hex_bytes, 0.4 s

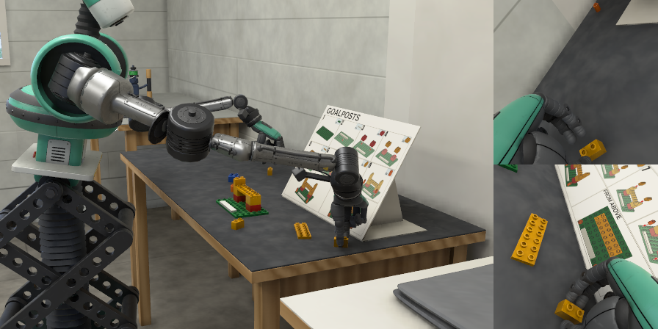R 216 479 1307, 0 100 0, 25 0 97, 20, tips 15 29 124, 24 63 125, 6 65 125, -10 40 66, -21 39 60. L 78 450 1991, -2 100 1, -99 -2 10, 22, tips 15 -28 124, 24 -65 125, 6 -65 126, -10 -41 66, -22 -39 59. Base. Camera 499, 0 23 97, 100 0 0

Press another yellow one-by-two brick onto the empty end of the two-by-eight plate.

7FD8037E0800800800FFF8017FB8028017B78088007B1802800800800800800800800800800800800800C54800800800800800800800800800800800800800800800800800800
